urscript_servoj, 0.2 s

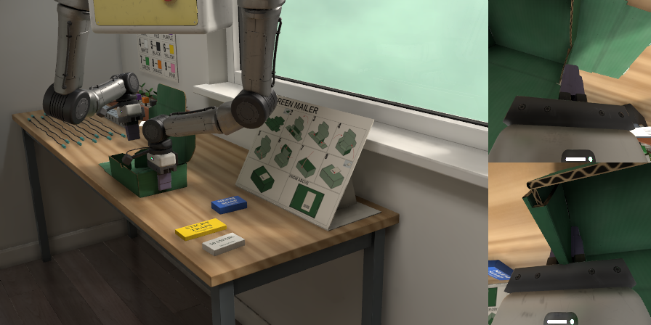R joints 13 -3 -86 74 13 -78 122, 173 128 806, 0 0 -100, 62 78 0, 9. L joints -4 16 2 98 27 -102 -38, 345 316 896, -15 -18 -97, 61 76 -23, 0. Torso joints 577. Base. Camera -1323 -676 1421, 89 32 -31, 33 -94 -3
servoj([0.2344, -0.0562, -1.5013, 1.2919, 0.2346, -1.3685, 2.1267]) # right
rq_move(230) # right
servoj([-0.0770, 0.2771, 0.0413, 1.7047, 0.4668, -1.7800, -0.6573]) # left
rq_move(255) # left
set_torso([0.577])
set_base([0.000, 0.000, 0.0000])

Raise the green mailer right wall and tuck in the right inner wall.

servoj([0.2236, 0.0247, -1.5303, 1.3928, 0.2262, -1.3792, 2.1612]) # right
rq_move(254) # right
servoj([0.0236, 0.2849, 0.0624, 1.5076, 0.5635, -1.8105, -0.7265]) # left
set_base([0.000, 0.000, -0.0001])
